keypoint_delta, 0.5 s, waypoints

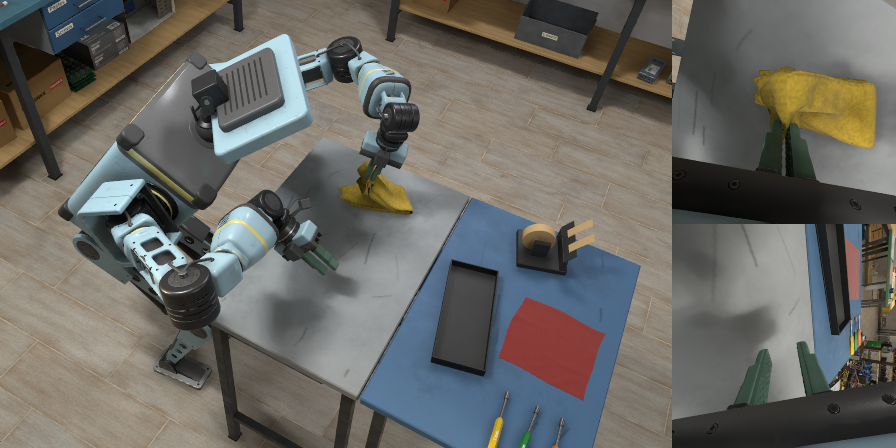R 51 1163 892, 73 63 -25, 60 -77 -21, 30. L 161 1139 1183, -24 97 4, 95 24 -19, 6. Base. Camera 2061, 5 75 66, 100 -6 0

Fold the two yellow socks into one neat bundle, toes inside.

R500500500 L450549515487496502495497497 B500500500
